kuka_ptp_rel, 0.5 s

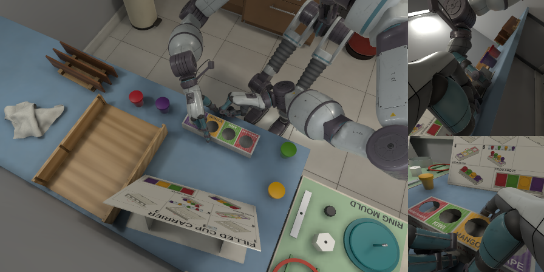R joints 52 36 -30 119 62 -63 21, 613 -22 808, -19 50 -84, 85 52 12, 86, tips 21 -14 152, 22 132 152, 9 54 93. L joints -62 144 41 135 -37 -74 96, 553 -10 793, 69 -18 -70, -44 67 -60, 0, tips 30 -54 100, 26 -60 154, 8 -54 93. Torso joints 378. Camera 957 284 1735, -28 -29 -92, -69 72 -1

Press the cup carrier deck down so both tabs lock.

R: PTP_REL {A1 2.05, A2 -0.12, A3 0.36, A4 1.23, A5 0.26, A6 -1.99, A7 2.06}
R: GRIP(85.1)
L: PTP_REL {A1 2.54, A2 0.38, A3 0.51, A4 2.04, A5 2.52, A6 -0.62, A7 -0.69}
SET_torso({t1 -1.0})
